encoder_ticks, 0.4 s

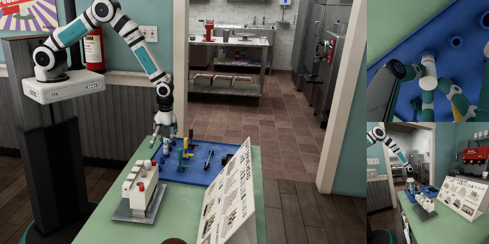R joints -34 48 101 0 31 3, 503 302 97, 0 0 -100, 86 51 1, 25, tips 0 -19 147, 113 -37 129, 12 17 147, -12 17 147, -113 -37 129. Torso joints 818. Camera 1489 -605 756, -64 66 -39, 72 70 1
1659,2591,3193,2048,2403,2087,25,0,-19,147,113,-37,129,12,17,147,-12,17,147,-113,-37,129,818

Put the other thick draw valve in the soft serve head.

1659,2588,3194,2048,2404,2087,7,0,-8,141,105,-34,136,6,8,142,-6,9,142,-107,-35,134,818
